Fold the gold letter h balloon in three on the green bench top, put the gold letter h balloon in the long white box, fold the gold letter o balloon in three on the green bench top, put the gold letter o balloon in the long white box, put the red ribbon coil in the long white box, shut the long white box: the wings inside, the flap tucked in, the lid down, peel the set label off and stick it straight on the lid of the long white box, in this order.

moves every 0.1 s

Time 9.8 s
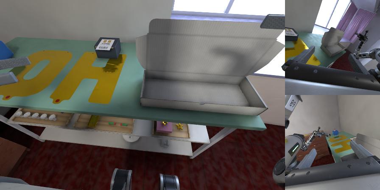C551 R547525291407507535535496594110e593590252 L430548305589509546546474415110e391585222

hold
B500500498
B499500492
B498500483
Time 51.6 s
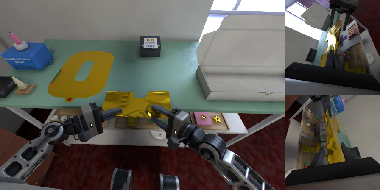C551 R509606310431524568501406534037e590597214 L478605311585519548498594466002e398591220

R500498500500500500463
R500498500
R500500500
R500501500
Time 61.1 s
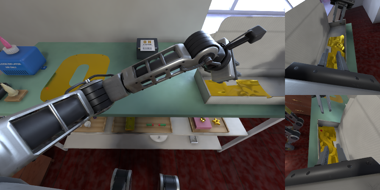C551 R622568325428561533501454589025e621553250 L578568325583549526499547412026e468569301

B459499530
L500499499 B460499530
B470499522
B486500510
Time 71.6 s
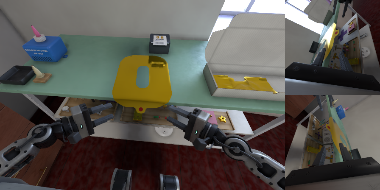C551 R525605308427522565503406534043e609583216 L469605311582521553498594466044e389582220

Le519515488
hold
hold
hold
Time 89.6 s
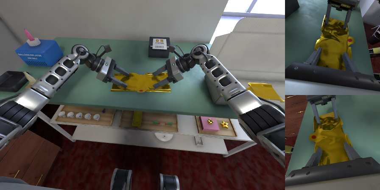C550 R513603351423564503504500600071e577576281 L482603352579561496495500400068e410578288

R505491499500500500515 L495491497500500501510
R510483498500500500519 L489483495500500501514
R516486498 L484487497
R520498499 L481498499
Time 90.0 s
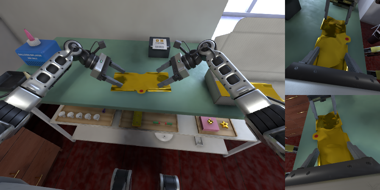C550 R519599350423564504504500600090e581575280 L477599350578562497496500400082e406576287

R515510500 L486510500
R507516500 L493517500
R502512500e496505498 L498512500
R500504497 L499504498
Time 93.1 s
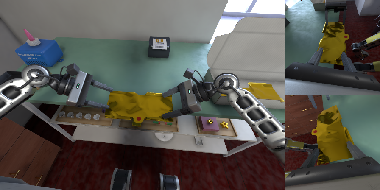C551 R520603315424564509511500599090e598587251 L469594317582556508488530405060e382572255

L495495497517500497500e495499477
L495496496516501496493
R500501500 L496498494516501496500
L496500492517501497504
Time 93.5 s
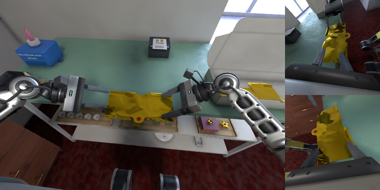C551 R520603315424564509511500599090e598587251 L467592315585548521490554416045e380572244

L495503489517501497500
L495506487517500498504
L495509484517500498500
L495511482517500498505
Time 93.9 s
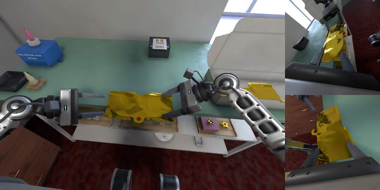C551 R520603315424564509511499599090e598587251 L464594311587539531492572431053e383577228

L495512482517500498500
L496514483517500499504
L501519490516500499500
L507522499515501499500
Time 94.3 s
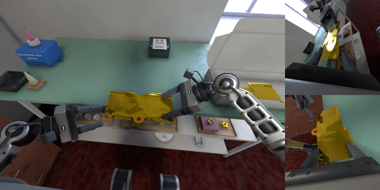C550 R520603315424564509511499599090e598587251 L463601303588526541495589455062e394583211

L514518506512501499500
L520511510507500499500
L522505512503500500500
L523501512
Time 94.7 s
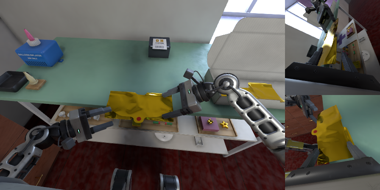C551 R520603315424564509511499599090e598587251 L471607307588519543496594466062e402591214

L523500513
L522500512500500500485
L513499507
L503498502500500500483
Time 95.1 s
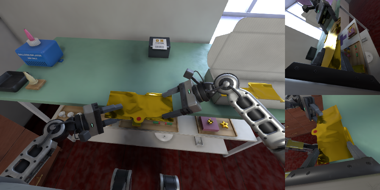C551 R520603315424564509511499599090e598587251 L479607311588519543496594466047e404595221

L500497500
L500497500500500500485
L500497500
L499497500500500500492
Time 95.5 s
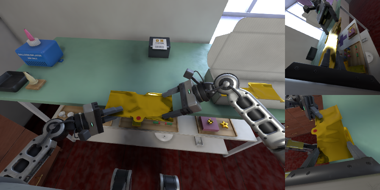C551 R520603315424564509511499599090e598587251 L480605311589519543496594466016e404594221

L500498500500500500492
L500498500500500500495
hold
hold
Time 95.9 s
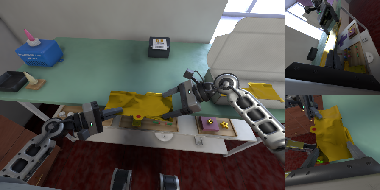C551 R520603315424564509511499599090e598587251 L479604311589519543496594466002e403594221

L500500500
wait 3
R501488500500500500500
R502478499502500500491
R503480498507500499500
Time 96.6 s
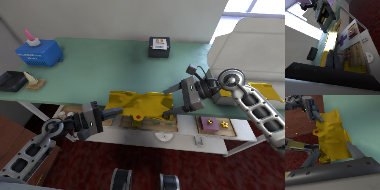C551 R520597315424564511511497599081e599586252 L479604311589519543496594466002e403594221

R504488496512500498484
R504493495516500498500
R504495494517500498490
R504495494517500498500
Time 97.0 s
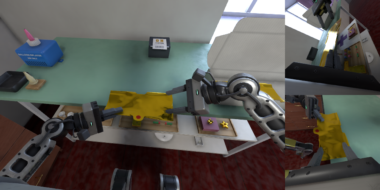C551 R522594312427563526511473596062e603585245 L479604311589519543496594466002e403594221

R503495494517500498491
R503495494516500498500
R504496493516500499491
R504498492517500499500
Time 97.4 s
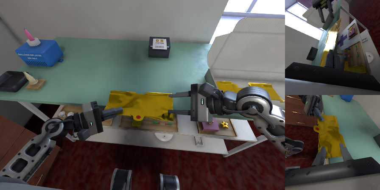C551 R524592310428557540510452587044e607584236 L479604311589519543496594466002e403594221

R503500490517500498500
R502503488517500498500
R503506486517500498505
R503509483517500498500
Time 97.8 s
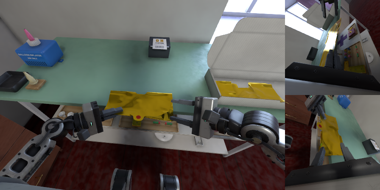C551 R525594304430546555508428569049e610582222 L479604311589519543496594466002e403594221

R502512482517500499504
R500513481517500499500
R499513482517500498503
R495515488516500498500
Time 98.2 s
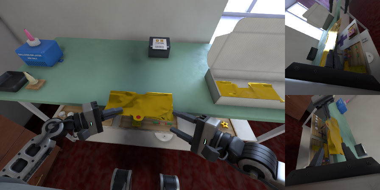C550 R525600296431532566505412548057e610578207 L479604311589519543496594466002e403594221

R490518496515500499500
R486515505511500499500
R483510513507500499500
R482505517
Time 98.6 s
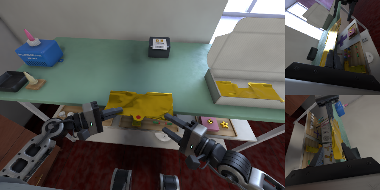C551 R518606299432522570504406534057e603585205 L479604311588519543496594466002e403594221

R482501519
R482500519e475523512
R483500518500500500487e476520512
R489499511e486511508
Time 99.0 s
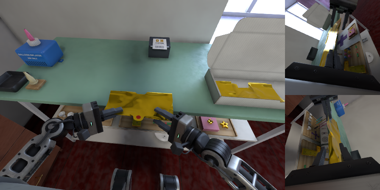C551 R511605307432522570504406533043e593595211 L479604311589519543496594466002e403594221

R497499503499500500485e496503503
hold
R501499500500500500485
R500498500
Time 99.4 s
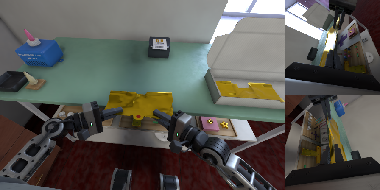C551 R510605307432522570504406534014e592596212 L479604311589519543496594466002e403594221

R500498500500500500493
R500499500500500500493
R500499500500500500495
hold
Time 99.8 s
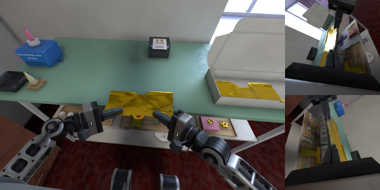C551 R510604308432522570504406534002e592596212 L479604311589519543496594466002e403594221

hold
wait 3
R500486502494500501500 L500487502493500501500
R500473504487500501500 L500474504487500502500
R500470507484500501500 L500471506485500502500
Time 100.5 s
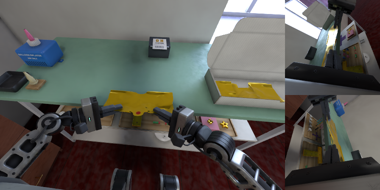C551 R510598308432528567505410543002e590597214 L479599312588524540495590457002e398591226

R501473509484500502500 L501473509484499501500
R501475510484500502500 L501474511483499501500
R502476512483500501500 L502475511482500501500
R504473514482500501500 L503473513482500502500
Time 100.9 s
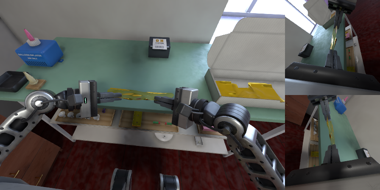C551 R511587313431542558507424564002e587600231 L480587316587536533493576436002e392588242

R507469516483500502500 L506469516483500502500
R511465518485500502500 L511465518485500501500e509493554
R517462519488500501500 L517462519487500500500
R524461516492500500500 L524460517491500500500
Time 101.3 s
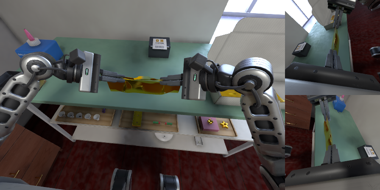C551 R516571320429553547509441580002e588593254 L485572324586545523491559420002e396584266

R527464512496500500500 L526463512496500501500
R517478507498500501500 L517477506
R505493502 L505492502
R500499500 L500499501
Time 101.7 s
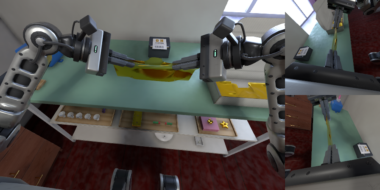C551 R524561324429554545510444583002e592586261 L493562327586547521490556418002e402580279

L500500500
hold
hold
hold
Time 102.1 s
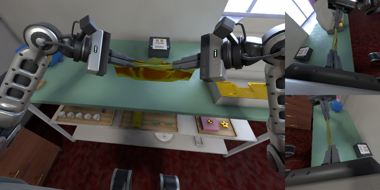C551 R524561324429554545510444582002e592586261 L493562327586547522490556418002e402580279

hold
B503500496
B512500482
B523499466
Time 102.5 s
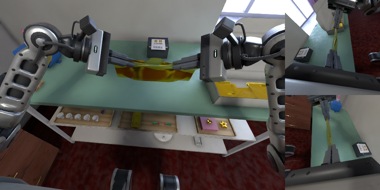C550 R524561324429554545510444582002e592586262 L493561327586546522490556418002e402580279

L501501502499500500500 B529499459
B526499464
B514500480
R500499499
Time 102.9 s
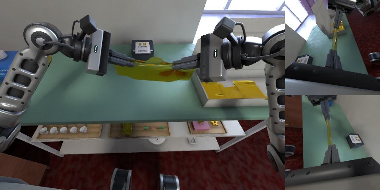C551 R524562323429554545510444583002e591586260 L493562327586547521490556417002e402580278

L499499498
hold
hold
hold
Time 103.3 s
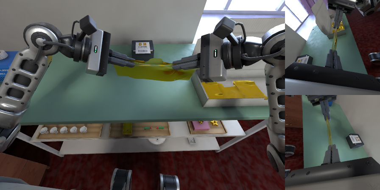C551 R524561324429554545510444582002e592586261 L493562327586547521490556418002e402580279

hold
hold
hold
hold
hold
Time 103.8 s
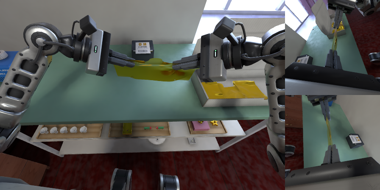C551 R524561324429554545510444582002e592586261 L493562327586547521490556418002e402580279

R522500504500499500500 L522500502500499500500
R544500507500498500500 L544500505500498500500
R553501508499497500500e521493485 L553500506500497500500
R552500508499497500500e517493488 L552499506500497500500
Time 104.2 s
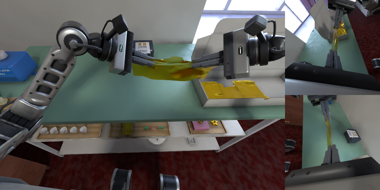C551 R542561326427554542507445583002e598584256 L511562329585547524493556417002e413582286

R551500509500498500500e516491491 L551499506500497500500
R552501509500498500500e515490493 L552500505500497500500
R551500508499498500500e513488496 L552500505499497500500
R551500508499498499500e512486499 L551499506499497500500
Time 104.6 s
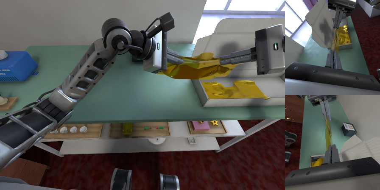C551 R565561329426554539504445584002e605579253 L534562331584547527496555416002e433581295

R551500509500497499500 L551500506500497499500
R551500509500497500500 L551500506500497499500
R551500508500498500500e514478503 L551500506500497500500e546492503
R551502509e515475504 L551501506500497500500
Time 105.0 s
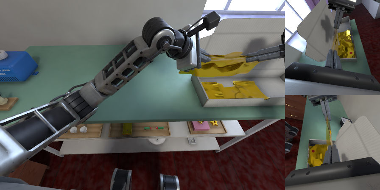C551 R588562333424554536500445584002e611571254 L557562333583547530499555416002e453577297

R550505511499499499500e513472507 L550505508
R548509513e508471512 L548508512e534482502
R543515515500500500500e501475518 L543514514500499500500e524476507
R538520515 L538520514499499500500e518474508
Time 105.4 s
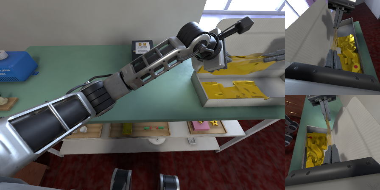C550 R606565338423554535499445584002e614559260 L575565337582547531500555416002e468569298

R525530510497500499500 L525529511497499499500e510485504
R511539503494500498500 L511537504494499499500e504501497
R503538494489500499500 L503537494489500499500
R501531486484500499500 L501531486485500499500
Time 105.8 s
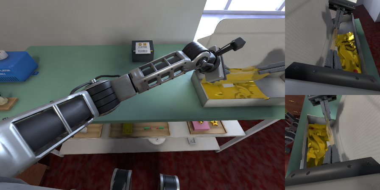C551 R614580339424557529499453588002e612555265 L583580338583549527501546411002e471568298

R501525483482500499500 L500526483483500500500
R500522484482500499500 L500522483483500500500
R500515490488500499500 L500515490488500500500
hold
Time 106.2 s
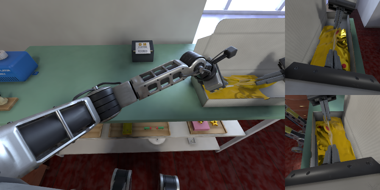C551 R614590332424563515499476597002e611555267 L583589332583554515501525403002e472572295

R500501499
L499500500500500500500
hold
L500500500
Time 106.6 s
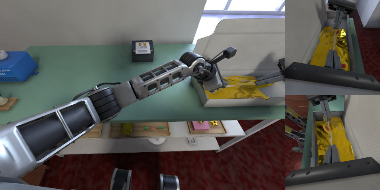C551 R614590332424564515499476597002e611555267 L583589332583554515501524403002e472572295

hold
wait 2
R501500500500500500511 L500500500500500500511
hold
hold
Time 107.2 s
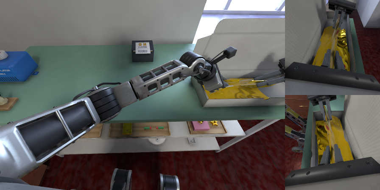C551 R614590332424564515499476597013e611555267 L583589332583554515501524403013e472572295

hold
R499500500500500500513 L500500500500500500513
hold
R501499500 L499499500
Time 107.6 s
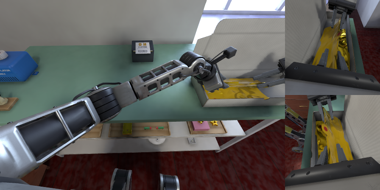C551 R614590332424564515499476597026e611555267 L583589332583554515501524403026e472572295

R505489498 L493493498
R510478495501500500500 L484484497
R508469492505500500500 L479475494504500500500
R500467490508500500500e518504471 L479468490509500501500
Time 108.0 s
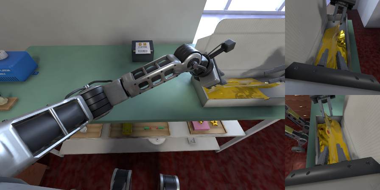C551 R617581330424563517499473596026e613553265 L577583330583553516502527404026e466572297

R490466489511501501500e521508460 L478464487512500501500
R481466489513502502503e518509457 L475461487512499500503
R474468492509506502500e513508461 L468464492508496499500
R468472496504510503500 L462470498503493499500
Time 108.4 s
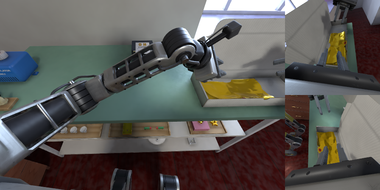C550 R609567326425559530503458591029e621556247 L565567326582550527505542409029e455571301

R463477500499512505500 L456477504498490499500
R461480503495514506504 L452480507494489498504
R460481504494516506500 L450482508492488497500e472504499
R459480504494516507503 L450482508492488497503
